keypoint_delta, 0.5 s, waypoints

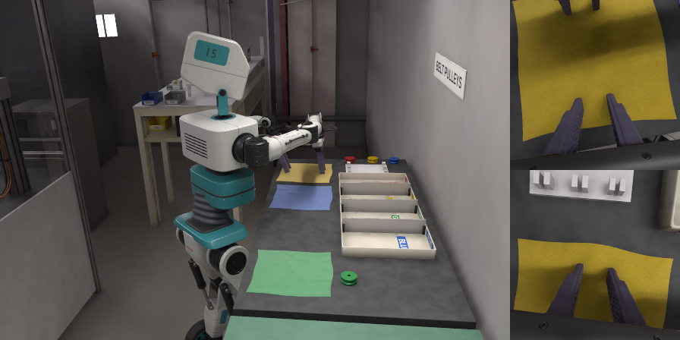R 288 826 2122, 13 99 -3, -22 0 -98, 38. L 120 824 2159, 34 94 -7, -22 0 -98, 38. Base. Camera 844, -2 36 93, 100 5 0

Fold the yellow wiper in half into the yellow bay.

R500505500497499491502499510 L501505500500499509496500490 B500500500
